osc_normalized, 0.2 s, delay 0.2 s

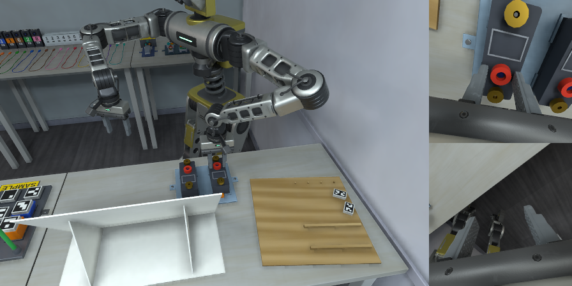R 440 -20 161, 0 0 -100, 55 -84 0, 68. L 237 295 74, 0 0 -100, 82 -57 0, 37. Base. Camera 726 843 772, -51 -58 -63, -74 67 -2

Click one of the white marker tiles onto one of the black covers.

[0.000, 0.000, 0.000, 0.000, 0.000, 0.000, -0.23, -0.033, 0.054, 0.083, -0.005, 0.013, -0.015, 0.05, 0.000, 0.000, 0.000]
